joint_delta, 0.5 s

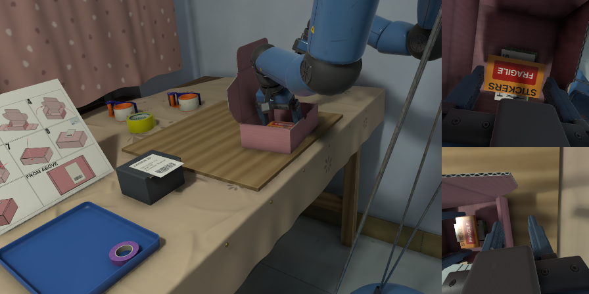R joints 15 -1 111 16 -91 -24, 498 -262 154, 38 18 -91, 23 -97 -10, 40. L joints -34 12 79 16 -76 -48, 452 -103 58, 7 -37 -93, -98 -18 0, 94. Torso joints 770. Base. Camera -102 711 434, 65 -64 -41, -73 -67 -11

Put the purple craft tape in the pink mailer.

R499500500500500501500 L568438718499271588480 B500500500
